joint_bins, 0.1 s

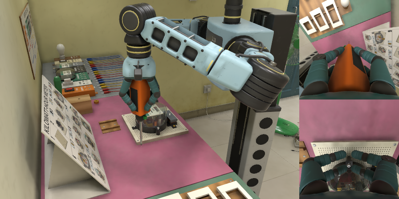R joints 91 29 -109 110 -96 72 66, 395 -64 41, 0 0 -100, -96 -27 0, 9, tips 18 -13 109, 19 12 109, -19 12 109, -19 -12 109. L joints 105 73 -80 104 -80 112 28, 426 364 296, 1 0 -100, 100 -8 1, 19, tips 19 17 130, 19 -18 130, -19 -17 130, -19 17 130. Torso joints 675. Base. Camera 447 973 612, -7 -89 -45, -100 8 -1

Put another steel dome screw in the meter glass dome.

128 128 128 128 128 128 128 38 128 128 128 128 128 128 128 128 128 128 128 128 126 123 129 140 132 123 145 10 128 128 128 128 128 128 128 129 128 128 128 129 128 128 128 128
